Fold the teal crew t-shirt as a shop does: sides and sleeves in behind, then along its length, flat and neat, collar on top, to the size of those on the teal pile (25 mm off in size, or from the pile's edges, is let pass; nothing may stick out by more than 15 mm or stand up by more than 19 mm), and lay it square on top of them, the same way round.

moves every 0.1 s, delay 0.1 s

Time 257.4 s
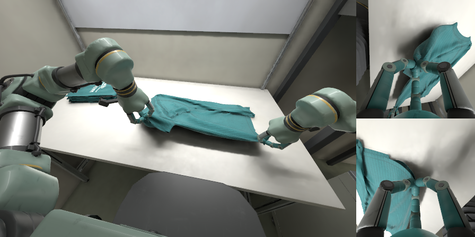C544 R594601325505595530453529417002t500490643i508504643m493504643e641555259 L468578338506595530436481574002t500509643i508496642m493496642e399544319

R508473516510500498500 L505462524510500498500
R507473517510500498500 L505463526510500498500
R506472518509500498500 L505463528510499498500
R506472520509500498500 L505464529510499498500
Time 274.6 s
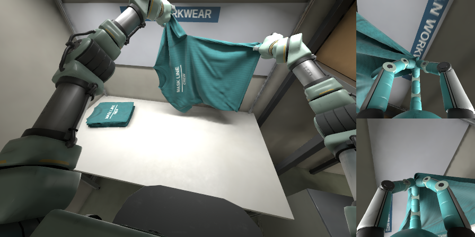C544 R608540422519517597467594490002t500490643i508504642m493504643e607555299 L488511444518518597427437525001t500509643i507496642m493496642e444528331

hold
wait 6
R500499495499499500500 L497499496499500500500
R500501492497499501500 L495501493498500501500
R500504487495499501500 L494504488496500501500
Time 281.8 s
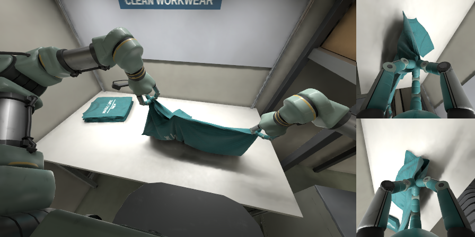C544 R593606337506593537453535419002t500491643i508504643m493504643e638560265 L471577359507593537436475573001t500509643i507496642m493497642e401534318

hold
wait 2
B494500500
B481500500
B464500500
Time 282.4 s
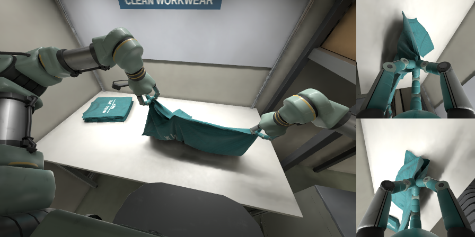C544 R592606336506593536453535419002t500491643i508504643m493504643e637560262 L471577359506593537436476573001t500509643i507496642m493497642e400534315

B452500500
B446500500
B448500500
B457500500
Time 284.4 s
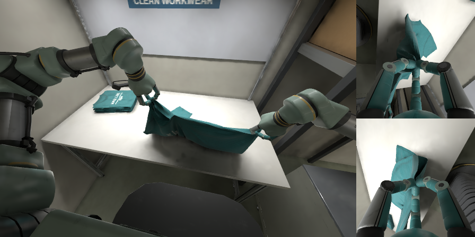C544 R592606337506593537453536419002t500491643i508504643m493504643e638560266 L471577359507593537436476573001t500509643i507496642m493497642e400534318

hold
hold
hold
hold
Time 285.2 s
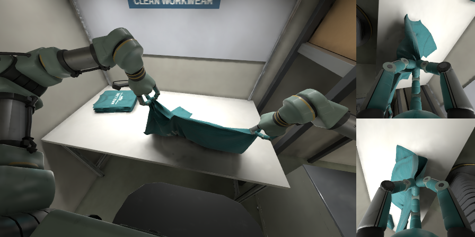C544 R592606337506593537453535419002t500491643i508504643m493504643e638560265 L471577360507593537436476573001t500509643i507496642m493497642e401534318

hold
hold
hold
hold
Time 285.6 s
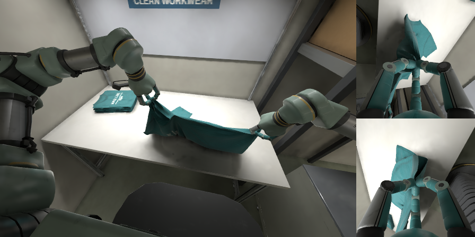C544 R592606337506593537453535419002t500491643i508504643m493504643e638560265 L471577360507593537436476573001t500509643i507496642m493497642e401534318

R500500498 L500500497
R500502497 L500502496499500500500
R501506494498500500500 L500506493498500500500
R502510492497500500500 L500511490497500500500
R502516489496500500500 L501516485496500501500
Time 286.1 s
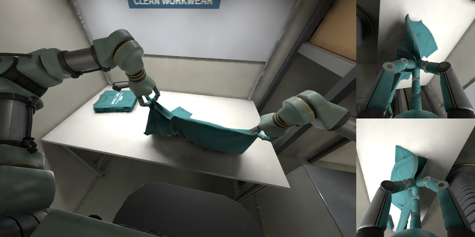C544 R593609335506594535453534418002t500491643i508504643m493504643e638561265 L471580358507594535436477573001t500509643i507496642m493497642e400535318

R503520487495500501500 L502520482495500501500
R503524483494500501500 L502524479494500501500
R504527481493500501500 L502527478493500501500
R504528480493500501500 L502528477493500501500
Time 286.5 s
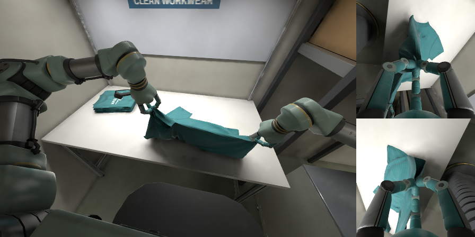C544 R594616331505595529453528416002t500491643i508504643m493504643e639564262 L472587352506595529436481574001t500509643i507496642m493497642e401539319

R504528479493500501500 L502528476493500501500
R504528478493500501500 L502528476493500501500
R503528477494500501500 L502528475493500501500
R503528476493500501500 L502528475493500502500
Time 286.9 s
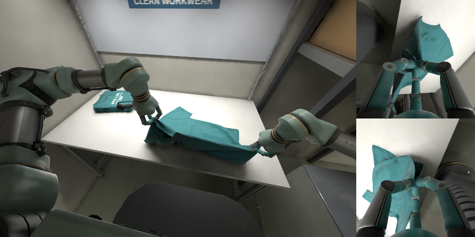C544 R595626324504598522453521414002t500491643i508505643m493504643e640568259 L473597344504598522436486576001t500509643i507496642m493497642e401544320

R504527475493500502500 L502527474493500502500
R504527474493500502500 L502527474493500502500
R504527473493500502500 L501526474493500501500
R504527473494500501500 L501526476493500501500
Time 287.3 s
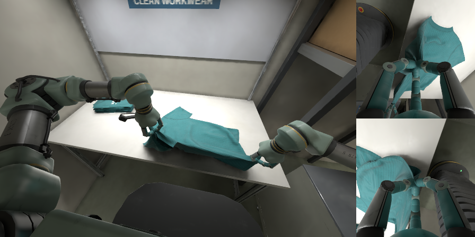C544 R597637314502599513452512413002t500491643i508505643m493504643e641571254 L474607335502599513436491577001t500509643i507496642m493497642e402549322

R503526474494500501500 L501527477494500501500
R503527474494500501500 L501529480494500501500
R502527476495500501500 L501530483495500501500
R502527477495500500500 L500532485495500501500
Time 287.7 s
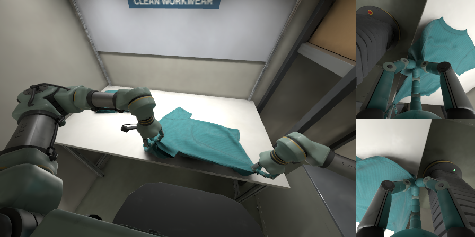C544 R598646306501600506452506412002t500491643i508505643m493504643e642574250 L474617328501600506436496577001t500509643i507496642m493497642e403556323

R501526478496500500500 L500533487496500501500
R500525480496500500500 L500533488496500500500
R500523482497500501500 L500531491497500500500
R499519485 L499527493497500500500
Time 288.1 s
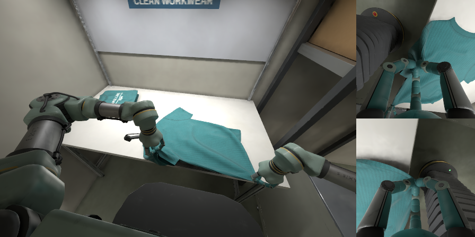C544 R598654300501600502452502412002t500491643i508505643m493504643e642577247 L474627325500600502436499577001t500509643i507496642m493497642e404564323

R499515488498500500500 L499522495
R499510491 L499515496
R500506495499500500500 L500509497
R500502497 L499504498
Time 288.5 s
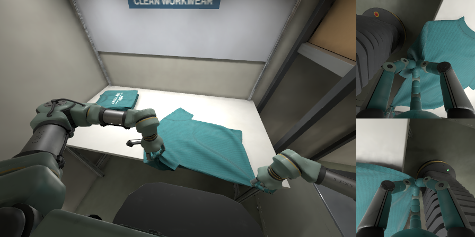C544 R598658297500600501452501412002t500491643i508505643m493504643e642579246 L474634324500600500436500577001t500509643i507496642m493497642e404568322

hold
hold
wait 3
L500499501499500500500
R500498501499500500500 L501499504
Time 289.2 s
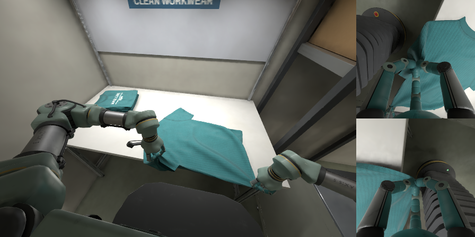C544 R598659297500600500452500412002t500491643i508505643m493504643e642579245 L474634324500600500436500577001t500509643i507496642m493497642e404568322

R500496503498500500500 L502499508498500501500
R501495505 L503498512498500501500
R501493507497500500500 L503498517497500501500e507495505
R502493509497500501500 L504498521497500500500e509492506
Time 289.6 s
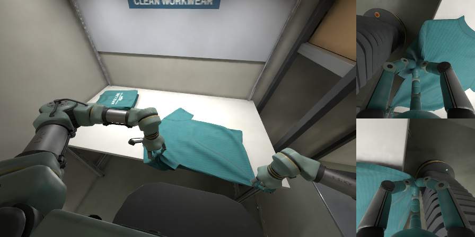C544 R599657299500600498452498412002t500491643i508505643m493504643e642579247 L475634328499600497436502577001t500509643i507496642m493497642e406568323

R502492511496500501500 L506498526496500500500e511494507
R503493513496500501500 L507498530496500501500
R504494515495500501500 L508498534495500501500
R504497516494500501500 L508500535495500501500
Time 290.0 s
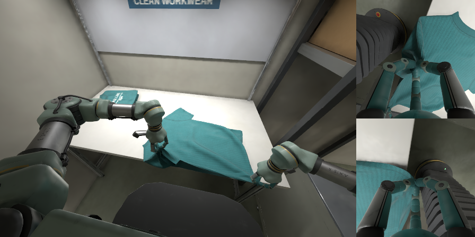C544 R600656303498600493452493412002t500491643i508505643m493504643e640578251 L478634339498600492436505577001t500509643i507496642m493497642e411565326

R505499516493500501500 L508505535494500501500
R504501515493500501500 L508510535494500501500
R504502515493500501500 L508516534494500501500
R504502515494500501500 L508520533494500501500
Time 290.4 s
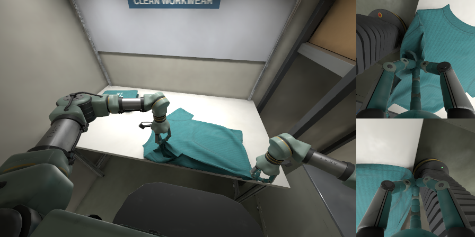C544 R602656308497599484453485413002t500491643i508505643m493504643e638579258 L481638350497599484436510576001t500509643i507496642m493497642e419566329

R504503515494500501500 L508523532494500501500
R504503515494500501500 L507524531494500501500
R504505514493500501500 L507524529494500501500
R504506513493500501500 L507524528494500501500
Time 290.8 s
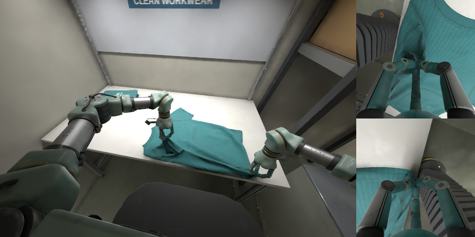C544 R603658313495597477453477415002t500491643i508505643m493504643e634580264 L483646361496597476436516575001t500509643i507496642m493497642e430570332

R503507512493500501500 L506525525494500502500
R503507511494500501500 L506525523494500502500
R502507509495500500500 L505524520495500501500
R502506507496500500500 L504522516496500501500
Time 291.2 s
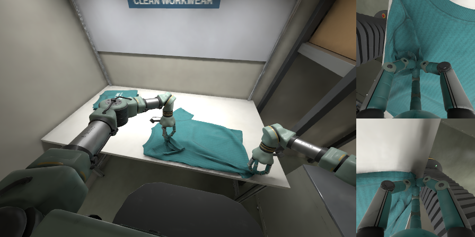C544 R604661317494595470453471417002t500491643i508505643m493504643e630581271 L485655368494595469436520574001t500509643i507496642m493497642e447575332

R501505505496500500500 L502518513497500501500
R500504504 L502513509
R500503502498500500500 L500509504499500500500
R500501501499500500500 L500504501e552515486
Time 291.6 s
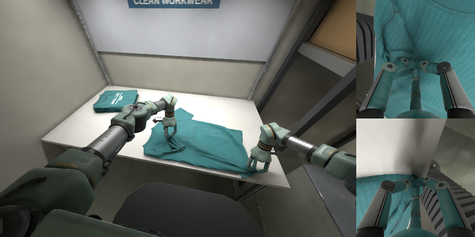C544 R604663318494594467453468418002t500491643i508505643m493504643e627582274 L486660372494594466436522573001t500509643i507496642m493497642e463580330

R500500500 Le542512487
hold
hold
hold
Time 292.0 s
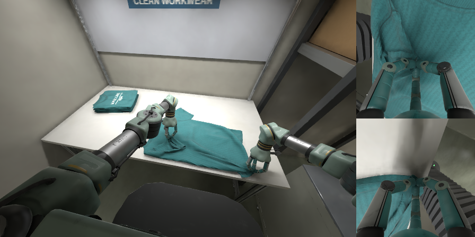C544 R605663319494594466453468418002t500491643i508505643m493504643e627582275 L487661373494594466436522573001t500509643i507496642m493497642e473583327

hold
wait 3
L498497495500500500500
hold
R499499499501500500500 L498498496501500500500
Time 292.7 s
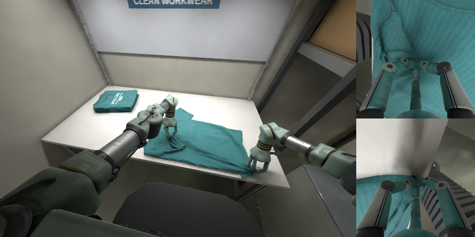C544 R605663319494594466453468418002t500491643i508505643m493504643e627582275 L487661373494594466436522573001t500509643i507496642m493497642e473583327

R499499500503500499500 L498500498502500500500e495500502
R500501500506500499500 L499502501504500500500e482498505
R500502501508500498500 L500503503507500499500e468495510
R501503501510500498500 L501503504508500498500
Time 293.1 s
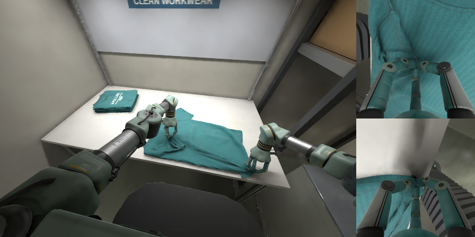C544 R605664319495596471453472416002t500491643i508505643m493504643e628582272 L487662374493595470436519574001t500509643i507496642m493497642e468582329

R500502502510500498500 L502502505509500497500
R500502501509500498500 L502502504507500498500
R500501501506500499500i472484475m528484475 L502501502506500498500t500478486i474515478
R500500500t500514491i481489485m519489485 L501500500t500487492i482510487m519510486
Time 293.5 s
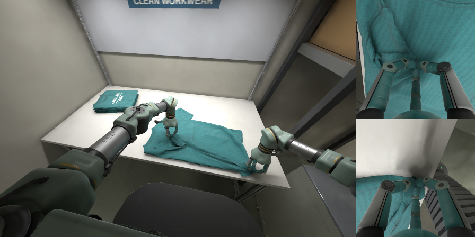C544 R605665320497598480452481414002t500491643i508505643m493504643e631583268 L488663377495597477436515576001t500509643i507496642m493497642e461581330

R500499500502500500500t500496500i500500498m500500498 Lt500504500i501499499m500499499
Rt500483503i514508503m485509503 Lt500517503i515491504m485491504
Rt500480504i517510504m482511504 Lt500519504i518489505m482489504
Rt500483503i517510504m481512504 Lt500516503i517489505m483489504
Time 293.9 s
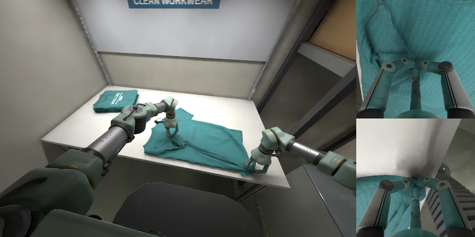C544 R606665320497598483452483414017t500482645i513508644m487507644e631583268 L488664377496598480436513576017t500519645i513493643m487493644e459580331

Rt500494501i508505502m485508503 Lt500506501i508495502m492495502
Rm490505501 Lt500501500i502499500
Ri499500500m494503501 Lt500499500m501500500
Rt500501500m498501500
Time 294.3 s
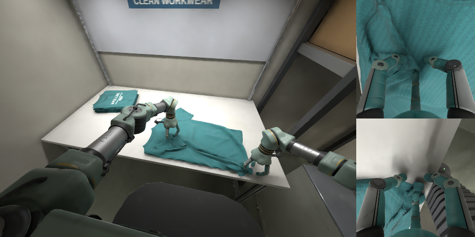C544 R606665320497598483453483414046t500471647i525515647m469518647e631583268 L488664377496598480436513576042t500529647i525486647m475486647e459580331

Rm500499500
Rm502498500
Rm503498500
Rm504498500
Rm504498500
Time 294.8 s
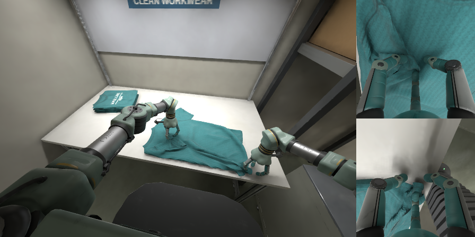C544 R605665320496598483453483414043t500472647i524514647m472516647e631583268 L488664377496598479436513576041t500528647i525486646m476486647e459580331

Rm504498500
Rm504498500 L498498497
L497498496
hold
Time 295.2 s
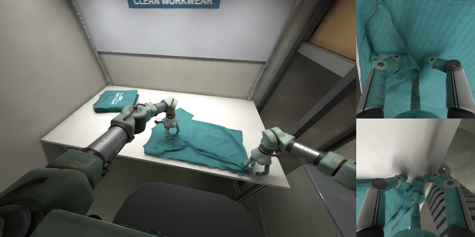C544 R605665320496598483453483414040t500472647i524514647m476514647e631583268 L488664377496598479436514576041t500528647i525486646m476486647e459580331

hold
hold
Rm500499499
L499498497
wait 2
L498498497
R499497499t500495500i504502500m494504500 L498497497t500505500i504498500m496498500
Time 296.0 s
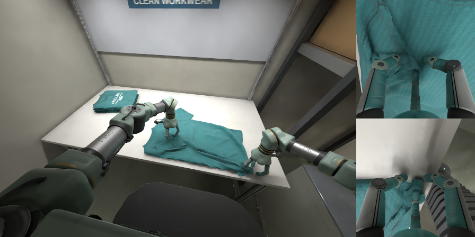C544 R605665320496598483453483414040t500472647i524514647m477513646e631583268 L488664377496598479436513576041t500528647i525486646m476486647e458580331

R499496499m493504500 L498495497501501500500
R499492499501499499500 L498491497502502500500t500504500m496498500
R499487499502498499500m498501501 L498486498503504500500
R498480500503497499500 L498480498504507500500
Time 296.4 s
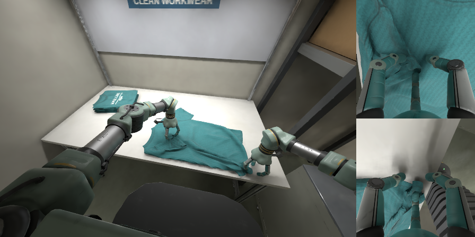C544 R605663320497599484454485413051t500467647i528516647m470517647e631582267 L488661377495598482439512578050t500533647i528484647m472483647e454578331

R499474500504496499500 L499474499506509499500
R499468502505496499500m501500500 L499468499507511499500
R499462504506495499500 L498463500509513499500
R498457507506494499500 L497458501510515499500
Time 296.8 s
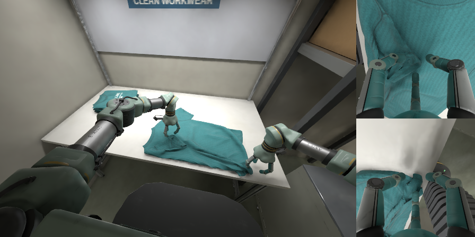C544 R606653322499599490458490410050t500467647i528516647m471517647e634578265 L488651377494599491449505586050t500533647i528484647m472483647e446571333

R498454509507494499500 L496455503510516499500
R498452511507494499500 L496453504510516499500
R499451513507494498500 L496452505510516499500
R499450516507493498500 L496451506511516499500
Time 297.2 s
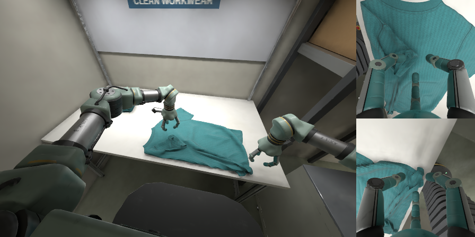C544 R605637326501600498464498407050t500467647i528516647m471517647e637570264 L487636380495600504466494594050t500533647i528484647m472483647e437560334

R498449519507493498500 L495450507511516499500
R498448521507493499500 L494450507511516499500
R498447524507494499500 L493449509511516499500
R498447526506494499500 L493449509510516499500
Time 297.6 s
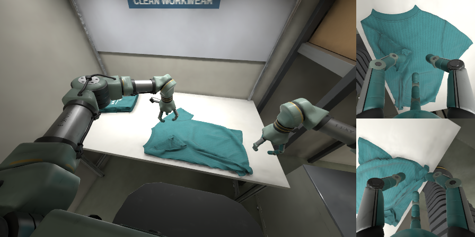C544 R605623333502600505471506404050t500467647i528516647m471517647e637562267 L486621382497599516482484597050t500533647i528484647m472483647e430550333

R498447528506494498500 L493449510510516499500
R498450528506494498500 L493452510510515499500
R498454526506495498500 L493456510509513499500
R498461523505495499500 L494463509508511499500
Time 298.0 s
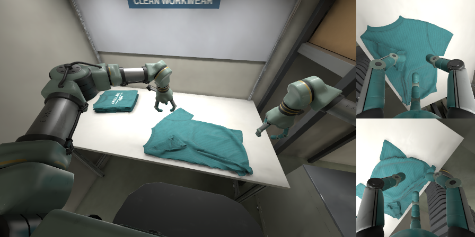C544 R605604343504599513478513403050t500467647i528516647m471517647e634554272 L484604387503596528500471596050t500533647i528484647m472483647e424541330

R499468519504496499500 L495469507506509499500
R499476515503497500500 L496476505505507500500
R499483511 L497483503503505500500
R499489506502499500500 L498489501502503500500
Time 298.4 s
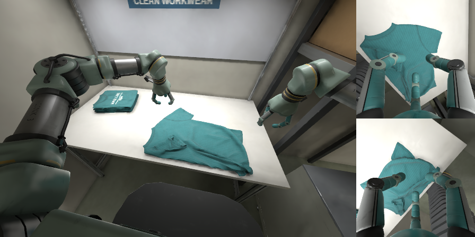C544 R605597348503599516481516403050t500467647i528516647m471517647e632549275 L483597389505594533507467594050t500533647i528484647m472483647e422537329

hold
hold
hold
L499499499
hold
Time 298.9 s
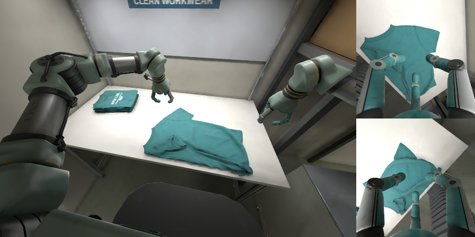C544 R605596349503598517482517403050t500467647i528516647m471517647e632549275 L483596389506594534508466594050t500533647i528484647m472483647e421536329

R499499499
R499502499e497502503 L499502499e503508502
R499507499e497507503 L499507499e503513502
R499514499e498515503 L499515498e503521502
R499521499e498523503 L499522499e503525502
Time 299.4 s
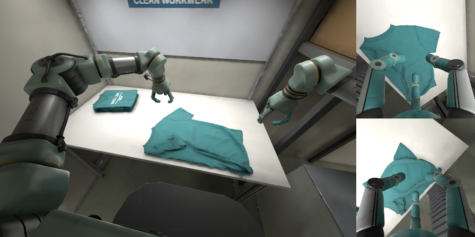C544 R605596349503598517482517403050t500467647i528516647m471517647e632548275 L483596389506594534508466594050t500533647i528484647m472483647e421536329

R499528499e498528503 L499529499e503529502
R499530499e498529503 L499530499e503530502
R499528499e498528503 L499528499e503529501
R500525499e498527503 L499525498e503529501
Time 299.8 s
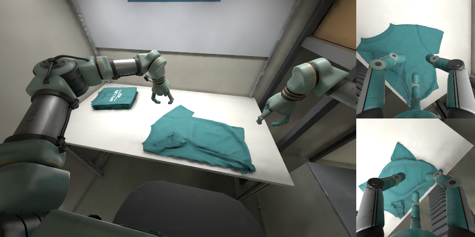C544 R605598349503599517482517403050t500467647i528516647m471517647e632549275 L483598389506594534508466594050t500533647i528484647m472483647e421538329

R499525498e498529503 L499526498e503530501
R499526498e498530503 L499526498e503531501
R499528499e498531503 L500528499e503531501
R499526499e498529504 L500526499e504530501
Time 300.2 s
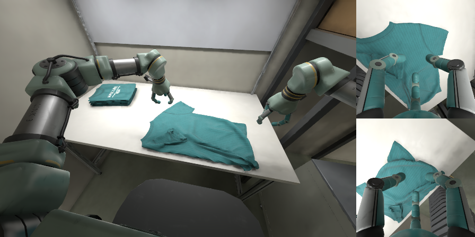C544 R605598349503598517482517403050t500467647i528516647m471517647e632549275 L483597389506594534508466594050t500533647i528484647m472483647e421538329

R499527499e498529504 L500527499e503530501
R499526499e498528503 L499526499e503530501
R499527499e498529503 L499527499e503530501
R500528499e498530503 L499528499e503531501
